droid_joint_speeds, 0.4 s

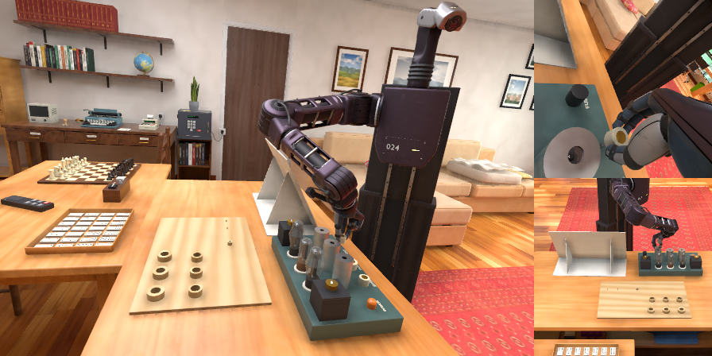R joints 85 36 -117 109 114 -70 -107, 323 -110 896, 0 0 -100, -98 20 0, 18, tips 13 23 104, 20 53 105, 6 53 105, -8 36 47, -18 35 42. Torso joints 724. Base. Camera 1074 27 1259, -85 -44 -28, -48 88 8

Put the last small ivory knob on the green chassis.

[-0.04, 0.02, 0.00, 0.01, -0.06, 0.05, -0.05, 0.97, 0.000, 0.000, 0.000, 0.000, 0.000, 0.000, 0.000, 0.000, 0.000, 0.000, 0.000, 0.000, 0.000, 0.000, 0.000, 0.000, 0.000, 0.000, 0.000]
